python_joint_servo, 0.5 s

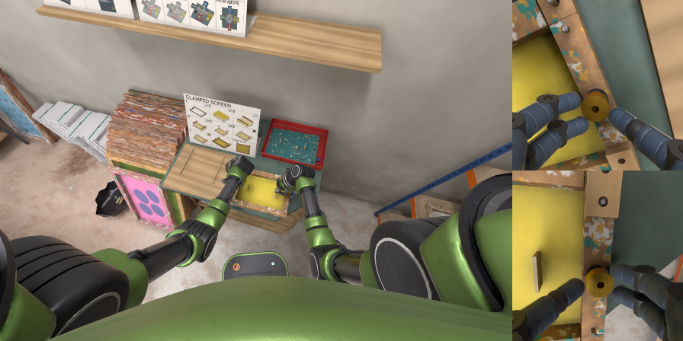R joints 0 -3 87 30 -80 96, 443 -193 58, -4 -18 -98, -17 -97 18, 24, tips 0 -21 144, 12 21 147, -12 21 147. L joints -26 15 64 -37 -69 -100, 536 58 58, -5 -3 -100, 72 69 -6, 21, tips 0 19 144, 12 -23 147, -12 -15 145. Torso joints 840. Base. Head -5 62. Camera 99 -6 986, 47 -4 -88, -8 -100 0
right.servo_j([0.001, -0.045, 1.511, 0.515, -1.398, 1.675])
right.gripper.move(0.024)
right.move_thumb(0.000, -0.021, 0.144)
right.move_index(0.012, 0.021, 0.147)
right.move_middle(-0.012, 0.021, 0.147)
left.servo_j([-0.458, 0.255, 1.125, -0.647, -1.210, -1.743])
left.gripper.move(0.021)
left.move_thumb(0.000, 0.019, 0.144)
left.move_index(0.012, -0.023, 0.147)
left.move_middle(-0.012, -0.015, 0.145)
torso.move(0.840)
base.move(0.000, 0.000, 0.000)
head.move(-0.081, 1.079)

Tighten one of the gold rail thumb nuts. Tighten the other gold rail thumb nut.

right.servo_j([0.034, -0.192, 1.900, 0.509, -1.625, 1.766])
right.gripper.move(0.060)
right.move_thumb(0.000, -0.039, 0.146)
right.move_index(0.012, 0.039, 0.147)
right.move_middle(-0.012, 0.039, 0.147)
left.servo_j([-0.405, 0.092, 1.583, -0.593, -1.422, -1.964])
left.gripper.move(0.060)
left.move_thumb(0.000, 0.039, 0.145)
left.move_index(0.012, -0.038, 0.147)
left.move_middle(-0.012, -0.039, 0.147)
